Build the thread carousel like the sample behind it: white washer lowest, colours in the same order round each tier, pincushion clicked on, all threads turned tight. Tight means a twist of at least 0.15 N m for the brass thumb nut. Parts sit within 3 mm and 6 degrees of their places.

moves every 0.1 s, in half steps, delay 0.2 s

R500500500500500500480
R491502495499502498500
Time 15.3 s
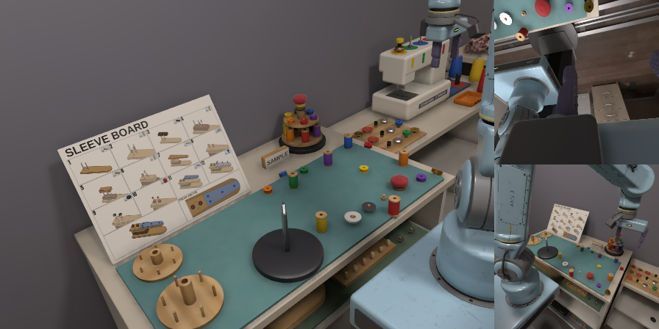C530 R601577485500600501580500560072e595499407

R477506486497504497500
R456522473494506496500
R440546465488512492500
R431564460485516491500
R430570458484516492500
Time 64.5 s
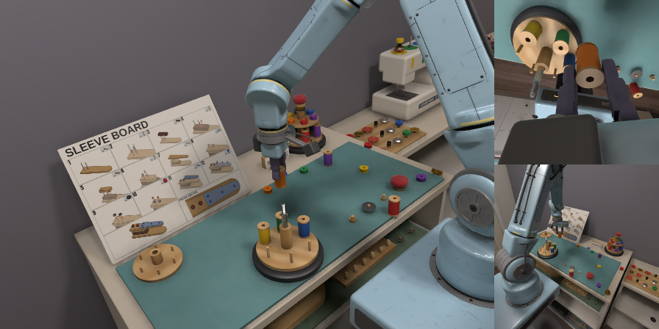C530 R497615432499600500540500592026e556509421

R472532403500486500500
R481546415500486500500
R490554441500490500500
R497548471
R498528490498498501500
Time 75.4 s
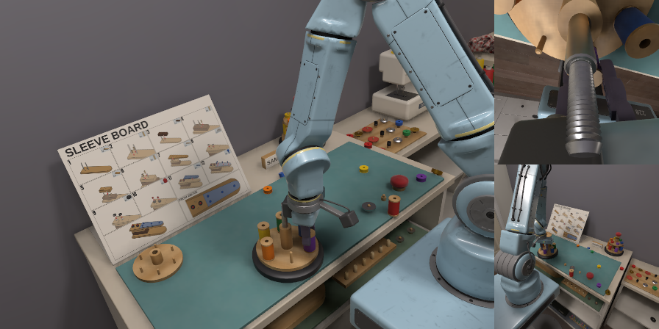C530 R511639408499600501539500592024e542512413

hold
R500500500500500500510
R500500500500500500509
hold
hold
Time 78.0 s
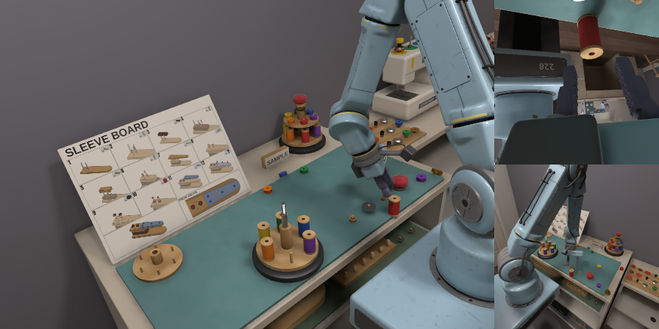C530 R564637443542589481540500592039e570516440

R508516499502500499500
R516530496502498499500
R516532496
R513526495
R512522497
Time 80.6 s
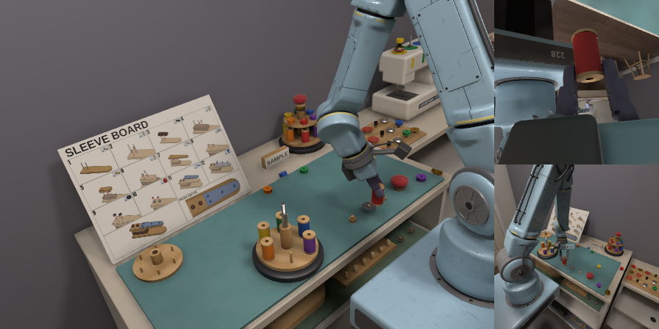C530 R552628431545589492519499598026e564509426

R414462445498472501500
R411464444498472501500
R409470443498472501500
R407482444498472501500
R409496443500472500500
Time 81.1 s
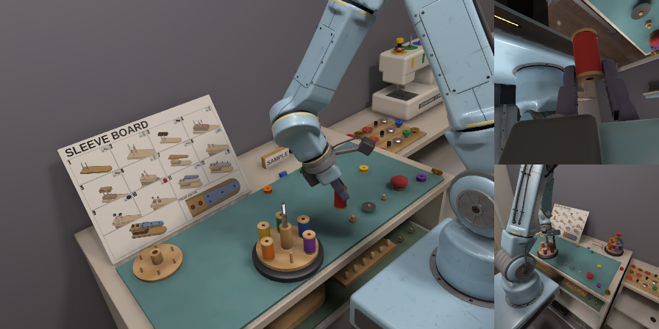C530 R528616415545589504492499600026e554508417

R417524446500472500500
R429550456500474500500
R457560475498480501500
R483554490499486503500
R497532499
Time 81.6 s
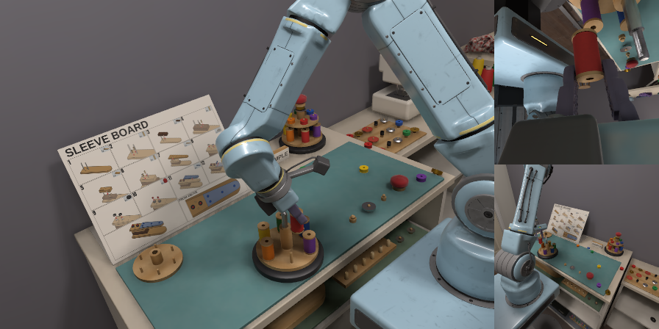C530 R506622401544589515467500594026e534518416

R498512501
hold
R500500500
R500502500
R500508500501500497500
R501516502
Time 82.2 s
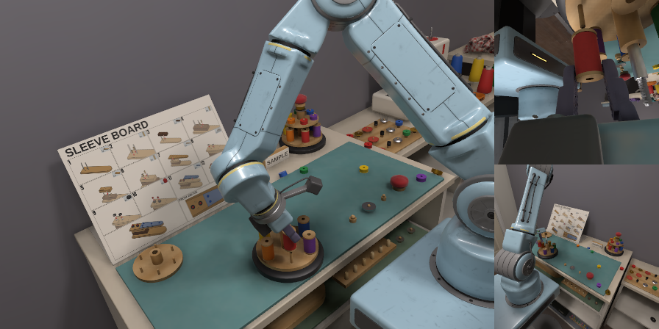C530 R505628401542589517463500593026e531520417

R500518500e485516511
R500518500
R500524500
R500532500
R500530500
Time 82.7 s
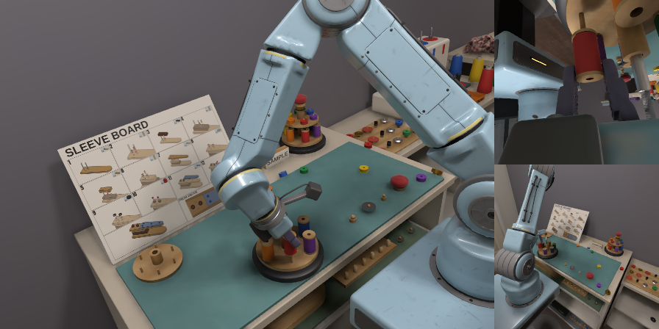C530 R505632401543589517463500593026e527524419

R500526500
R500516500
hold
R500500500
hold
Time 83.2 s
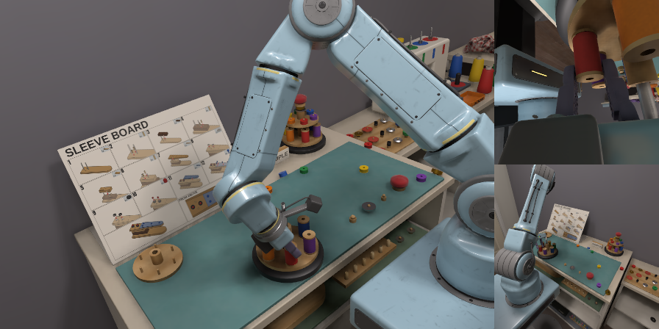C530 R505639401543589517463500593026e524528420

hold
R500500500500500500510
R500500500500500500507
hold
hold
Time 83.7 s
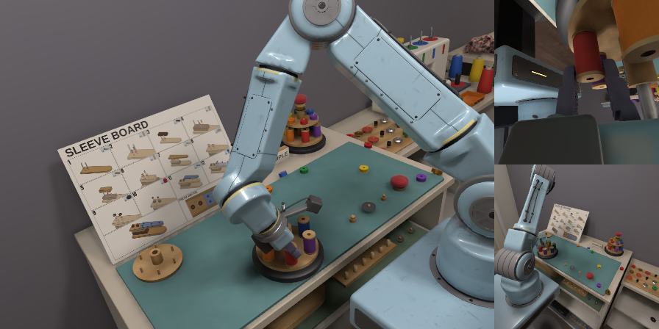C530 R505638401543589517463500593033e524528420

R500496500
R501480497
R501462497
R501442497
R494434500500502500505
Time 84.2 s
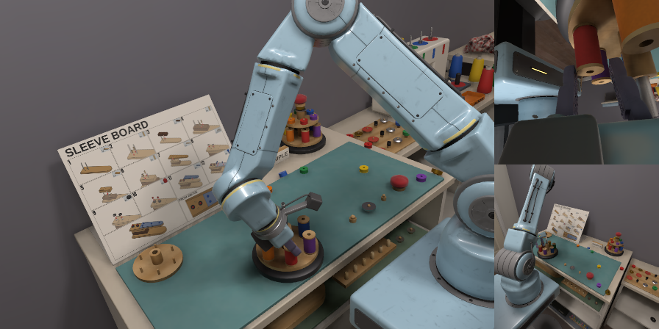C530 R505634400543589517463500593033e526525419

R464448507500512504500
R429474512498520510500
R407496515495528513500
R400510516496532517500e469540528
R397518517497534519500e463546526
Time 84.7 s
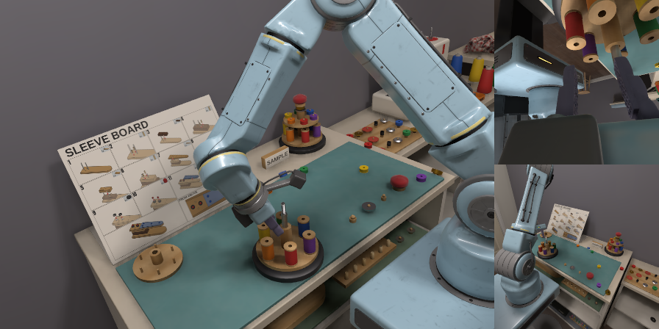C530 R492623402539592510476500597038e530522418

R395522518497536519500
R395522518499534518500
R395522518501534519500
R397522519501534519500
R397522519504534520500
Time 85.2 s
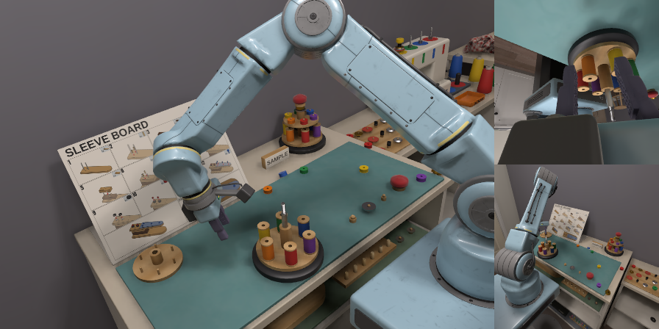C530 R464628407524597498508500600038e519535423

R396524520506534519500
R395524518506534519500
R397528519506534519500
R400530520507534517500
R422530515505526513500
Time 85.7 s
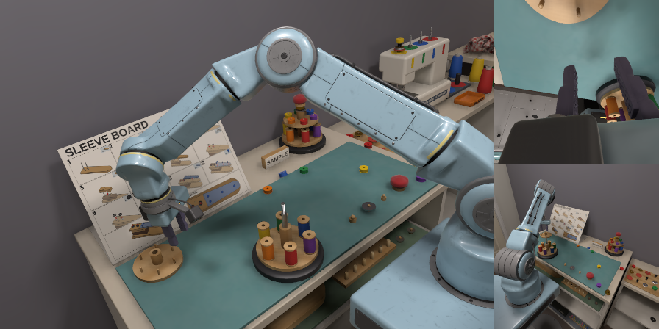C530 R436634413507600497539500592038e507549420

R446528512504516509500
R474518506
R492506501503502501500
hold
R499500498
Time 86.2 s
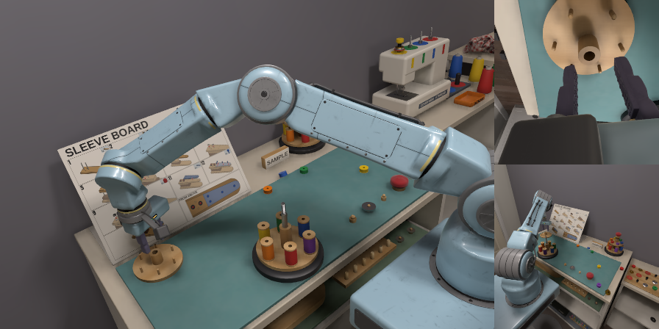C530 R424640415500600500551500586038e500559417

R500504500
R500516500498500501500e500510511
R499528498499500503500e498514510
R500532500e497516508
R501528502
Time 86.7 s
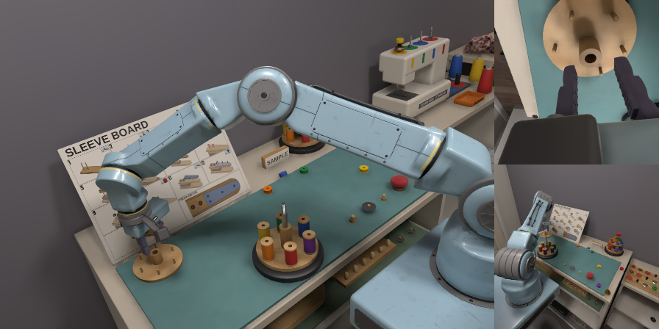C530 R424643415499600500551501586038e500561418

R502524504
R502520504
R503512501
hold
R500500500
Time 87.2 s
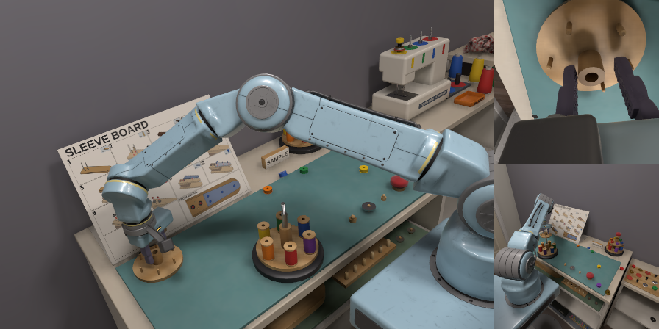C530 R424649416499600500551501586038e499564419

R500500500500500500462
hold
R500500500
hold
hold
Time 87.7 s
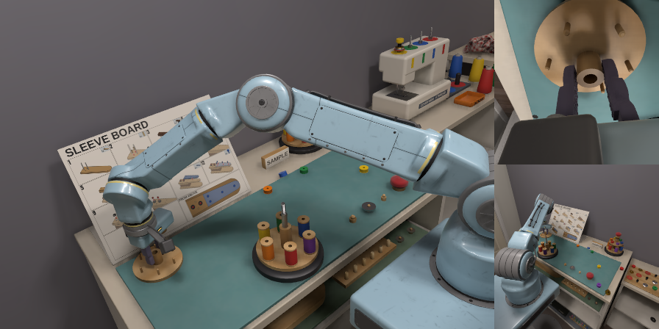C530 R424649416499600500551501586025e499564419

hold
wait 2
R500482500
R504462498
R524446496500502500500
R546438491500504500500
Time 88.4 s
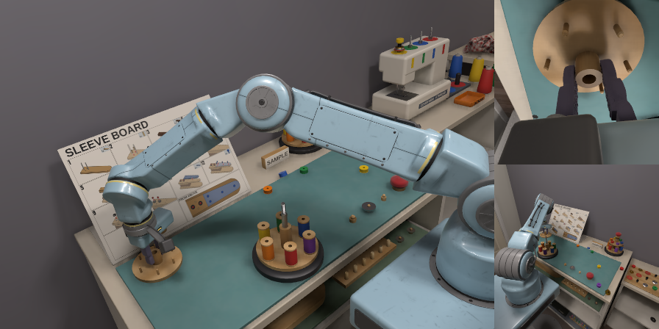C530 R425645416499600500551501586024e500561419

R564434488500506500500
R573436487500506500500
R579438486499506498500
R581440486499506498500
R583442485500506500500e569424499
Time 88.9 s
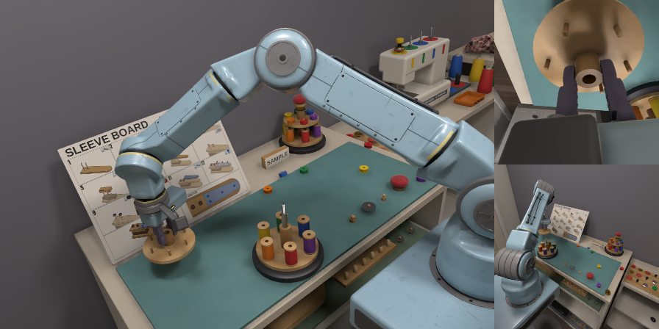C530 R439630413498600500555501583024e514539420

R582444483500506500500e569428495
R584444484499506498500e573430487
R584448484499506498500e573436482
R585452486500506500500e576440479
R583456485500506500500e574446475
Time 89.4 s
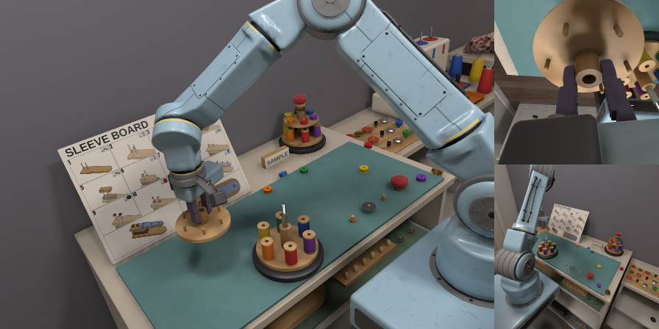C530 R464613408499600500560501580024e533519417

R566474487499506498500e556462479
R546492491e533478486
R522500495e515490494
Re504496498
R500500500
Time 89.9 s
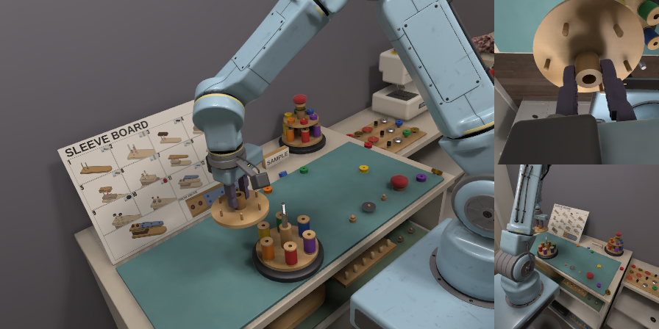C530 R479608406499600500564501577024e547510413

hold
R505500502
R526500511
R552502520
R573502528
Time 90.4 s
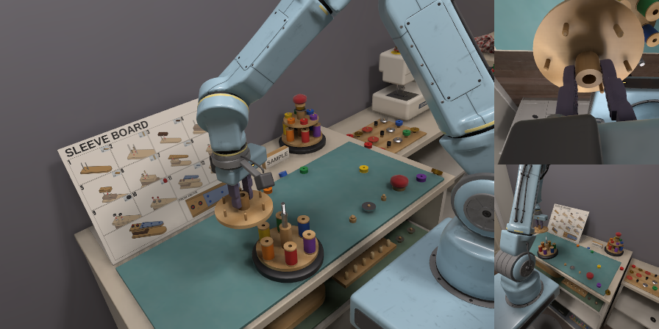C530 R480608406499600500563501577024e548509413

R576506531
R563508526502500499500
R542512517
R521522509
R506530504
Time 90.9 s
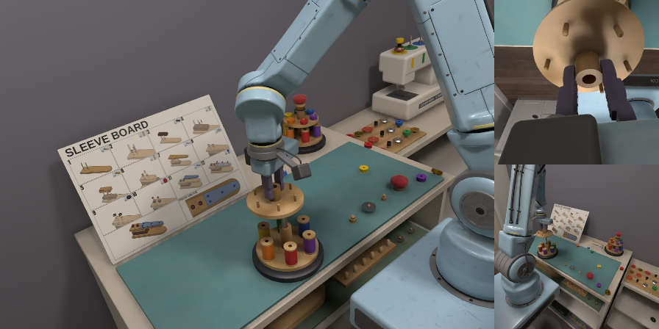C530 R498609413499600501563500577024e559504410

R500534500
R499534498
R500528500
R498518501
R500508500
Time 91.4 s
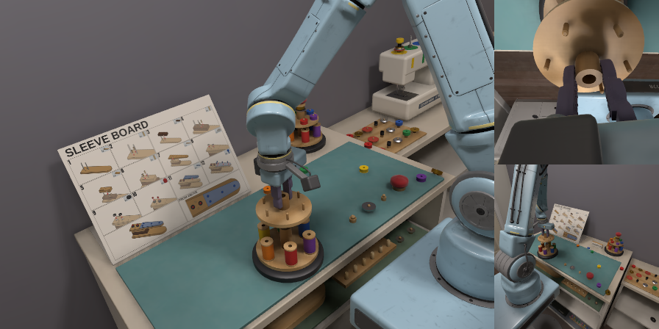C530 R499618413499600501563500577024e554507414

hold
hold
R500518500
R500536500
R500540500
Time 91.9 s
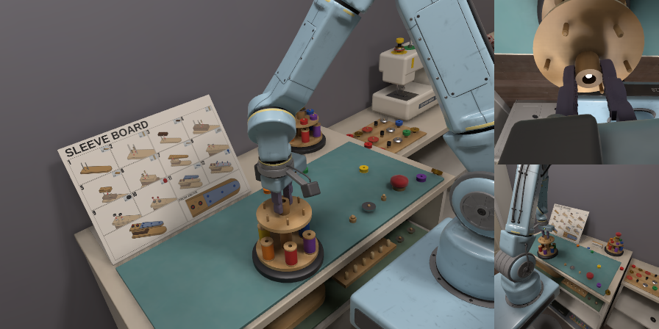C530 R499620414499600501563500577024e552508415

R502530499e481516517
R502516499e492510512
Re497502503
hold
hold
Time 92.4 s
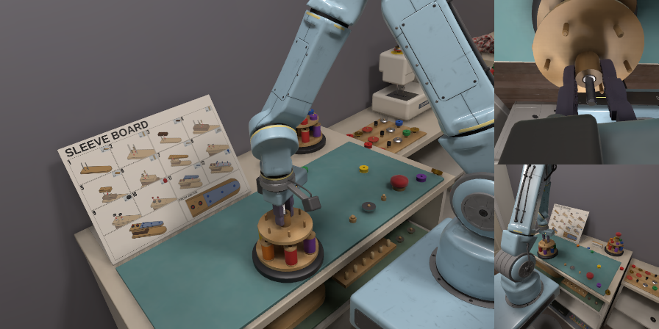C530 R499627414499600501563500577024e548511418

R500500500500500500510
R500500500500500500508
hold
hold
hold
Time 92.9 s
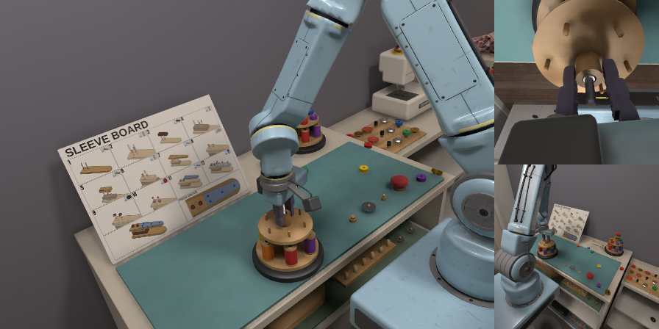C530 R499627413499600501563500577032e548511417

R499500498
R498498496
R499480498
R500458500
R501440502
R498436510500500500505
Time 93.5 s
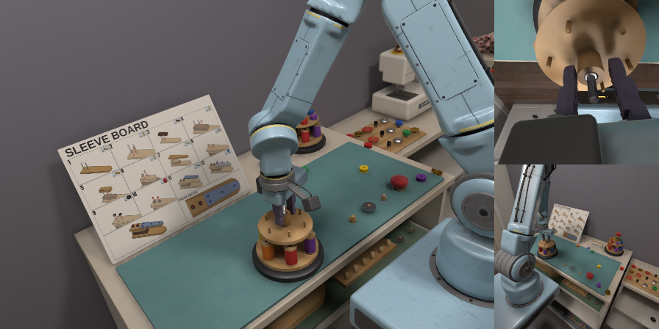C530 R499624413499600501563500577032e551509416

R496452543
R497476580
R499502600
R502518603
R506530602
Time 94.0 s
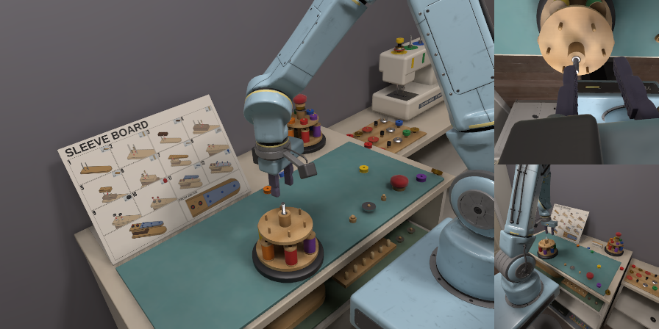C530 R498613425499600501563500577037e559507419

R510536602500498500500
R516538600
R517538597500500500500e508538566
R520538594
R522540595
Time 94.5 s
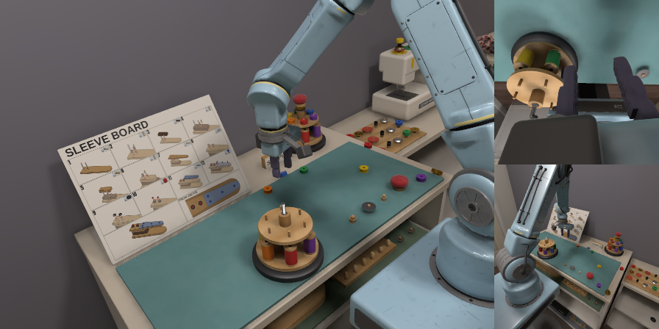C530 R501621452499600500563500578037e559516435

R525540591
R528544592500500500500
R532544591
R535544589500498500500
R538546586
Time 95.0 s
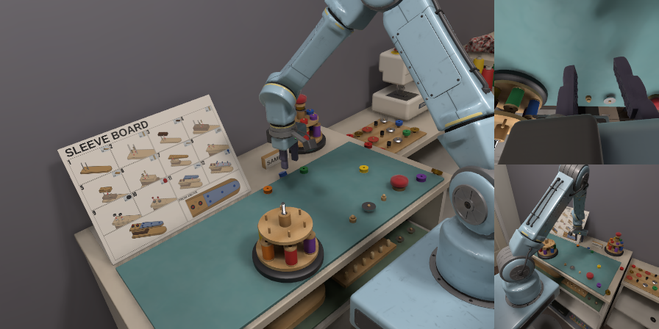C530 R508633478500600500563500578037e562527451

R538546580
R532542560
R523534538
R510520520
R502506506
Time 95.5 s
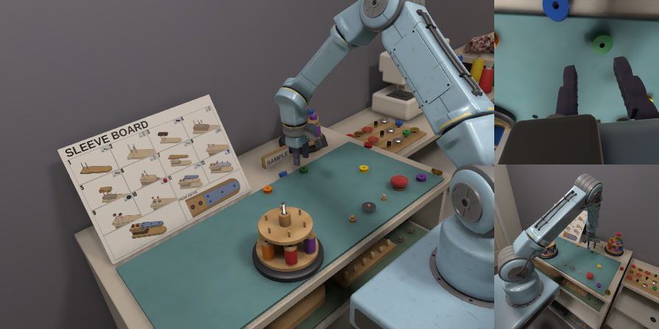C530 R518645498500600500562500579037e566539462

hold
hold
R499516498
R500534500
R501536502
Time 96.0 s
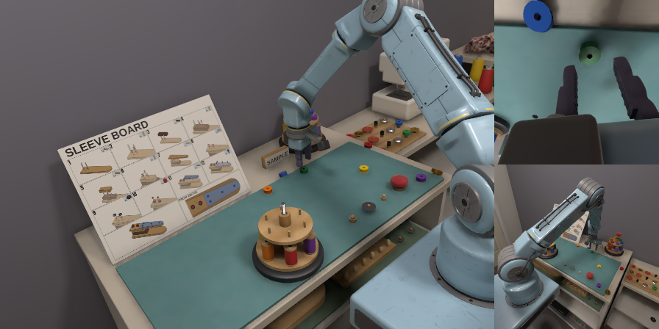C530 R518646500500600500562500578037e565540463

R503526503
R503514503503500501500
hold
R499500498500500500500
R497500499500500500463
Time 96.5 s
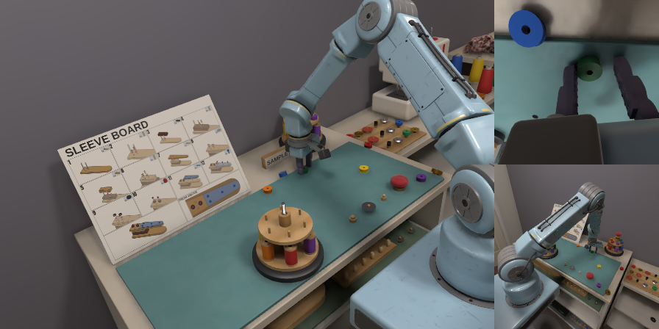C530 R519653500499600501562500578037e564543465

R498500501
hold
hold
hold
hold
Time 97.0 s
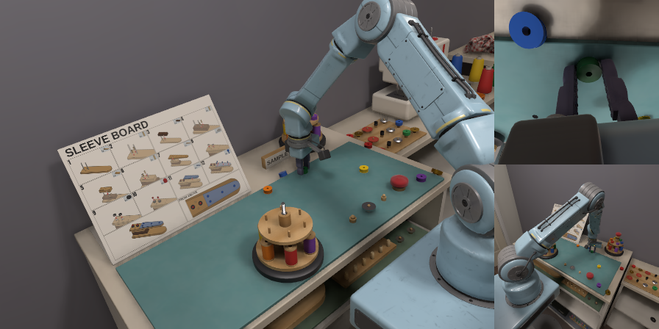C530 R519653500499600501562500578025e564543465

hold
hold
R500482500e510492498
R500462494
R494450470
R483448444
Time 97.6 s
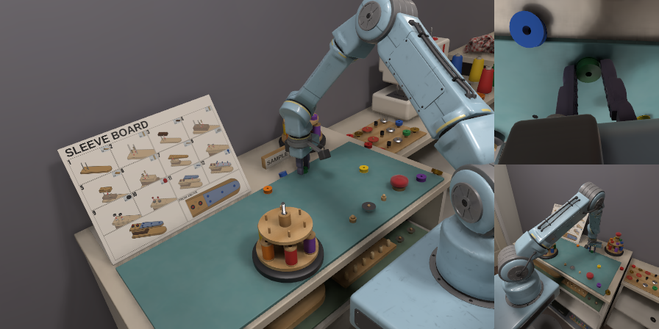C530 R519651500499600501562500578024e566541464

R476450423
R476454412
R475458404497500499500
R474462402
R475466404
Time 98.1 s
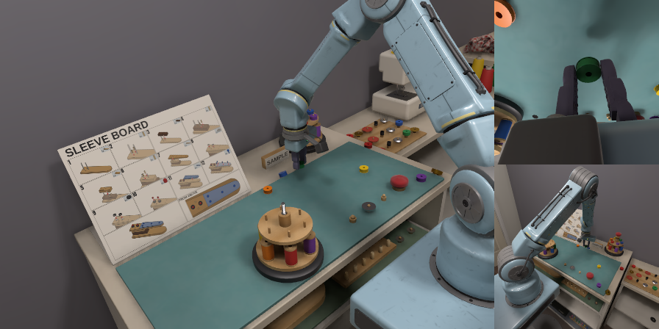C530 R514638482499600501562500578024e563527451

R474466402
R474466402e486464447
R472468403e488468451
R472470403e486472447
R472472401e486474445
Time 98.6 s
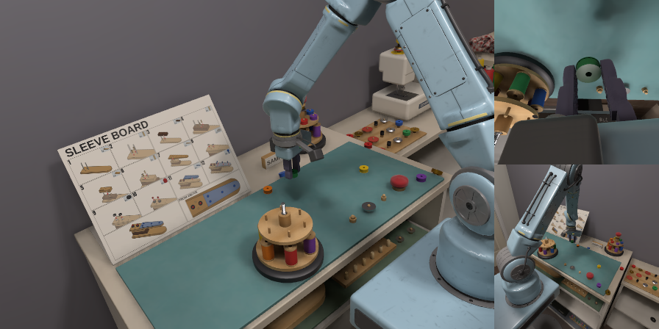C530 R506628455499600500562500578024e559516436

R474476402
R476480406
R480492426
R485502448
R491504473
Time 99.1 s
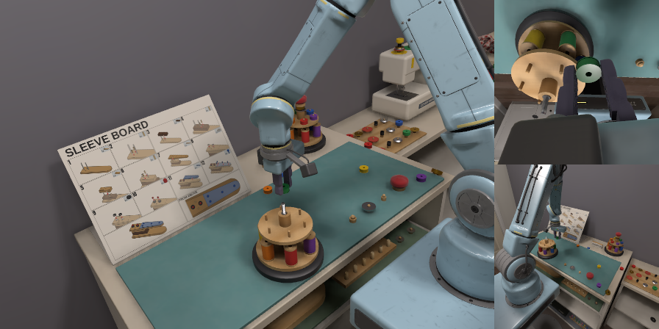C530 R499622429499600500562500578024e554510423

hold
hold
R501502502
hold
R500510500
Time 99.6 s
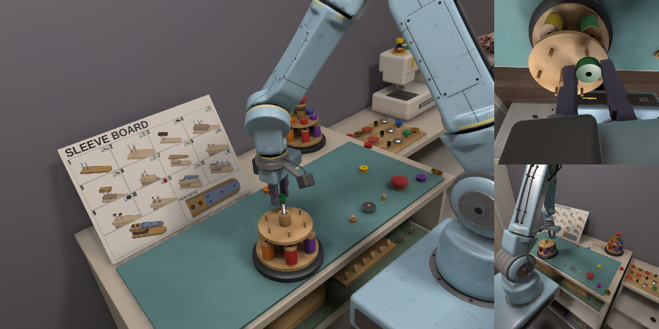C530 R498622424499600500562501578024e553510421

R500518500
R500520500
R502518499
R500522500
R500524500
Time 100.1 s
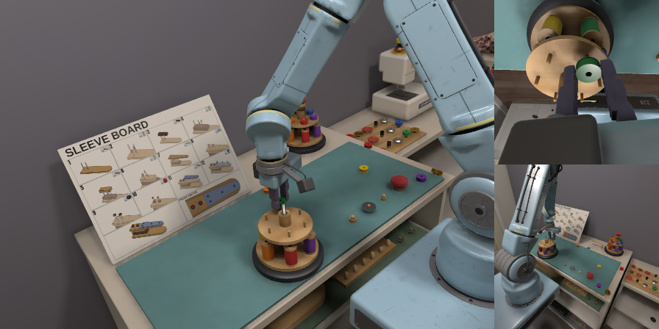C530 R498626424499600500562501578024e550512423

R500516500
R500504500
hold
hold
R500500500500500500510
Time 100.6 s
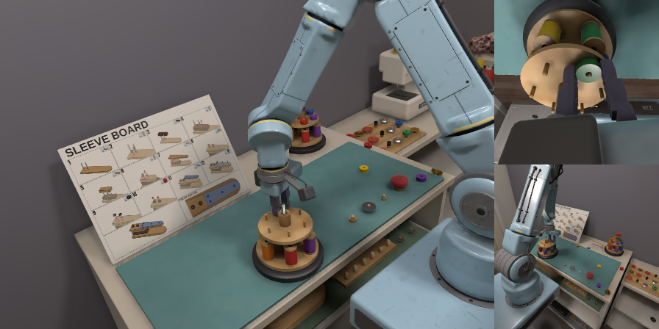C530 R498630424499600500562501578024e548514424

R500500500500500500507
hold
hold
R499490498
R498474496
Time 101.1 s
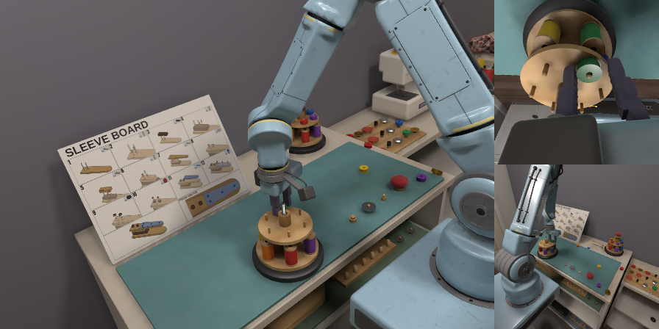C530 R498630424499600500562501578031e548514424

R499454498
R501440502
R519448520500500500506
R544478549
R564506571e544496527
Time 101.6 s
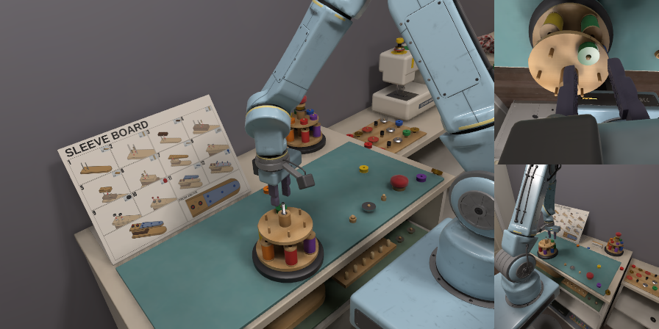C530 R498619424499600500562501579031e556508419

R569522577e541504535
R569526575e536508535
R570528573
R571530576
R569532577
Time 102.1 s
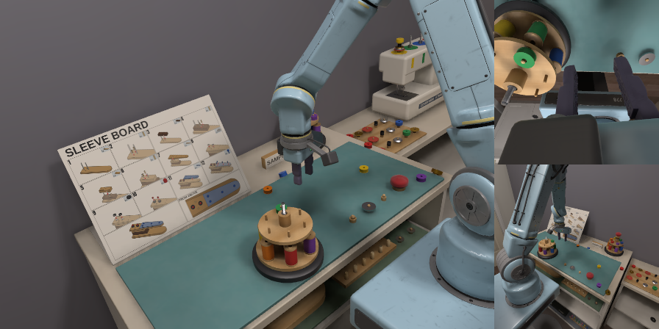C530 R515622443499600500562501579037e567509428

R568532573
R568532573
R569532575
R569532575
R568532573
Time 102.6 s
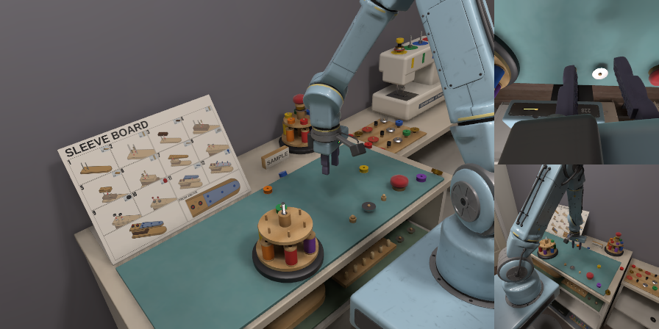C530 R535631464499600500562500579037e576514440

R568532573e544532547
R568536573e546536548
R567536572e545538544
R557536563e535538537
R541534546e524532531
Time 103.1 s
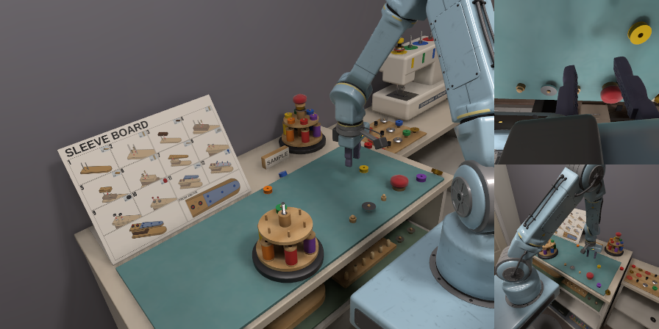C530 R553640485499600500562500578037e588523452

R524524527e511522521
R511510511502500499500e504508509
R500502500
hold
hold
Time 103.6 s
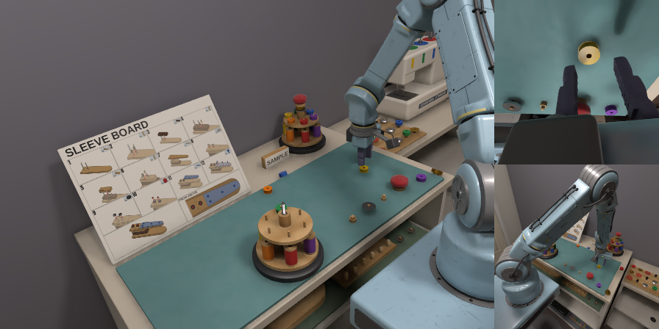C530 R561646493500600501562499579037e592528457

hold
R500518500
R500534500
R501536502
R503526503
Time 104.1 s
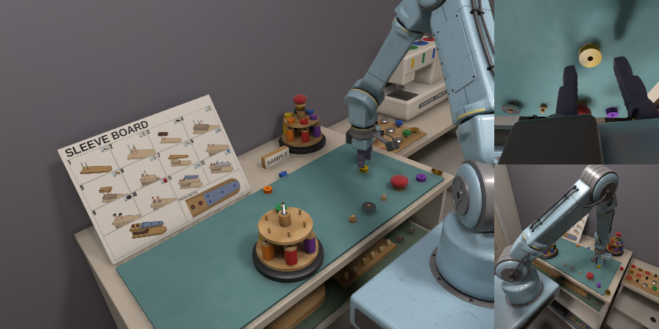C530 R561650493500600501562499579037e591530459

R503514503
R501504502
hold
R500500500500500500463
hold
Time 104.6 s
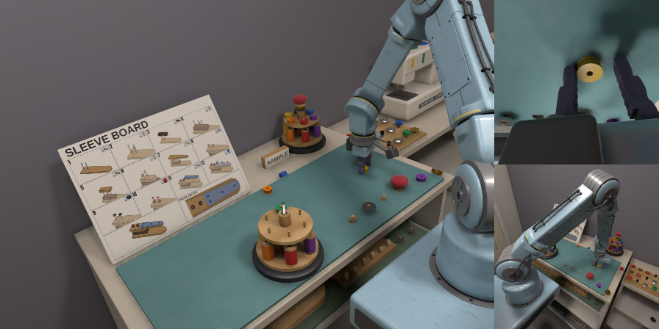C530 R562653494500600501562499579037e590533461

hold
hold
hold
hold
hold
